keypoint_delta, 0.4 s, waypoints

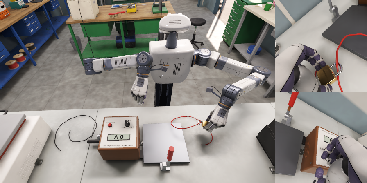R -6 603 535, 0 100 0, -31 0 -95, 11, tips 17 28 106, 18 65 107, 6 43 74, -10 40 66, -21 39 59. L 344 749 469, -22 97 10, 41 0 91, 36, tips 15 -14 125, 23 -68 124, 6 -63 126, -10 -43 56, -22 -42 51. Base. Camera 1717, -4 70 71, 100 6 0

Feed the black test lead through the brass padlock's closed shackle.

R395504511508500500489500499t500499500i500501500m499500500r499500500l500500500 L500499500494501487506501514t500481497i500500500m500518491r500500499l501500500 B500500500
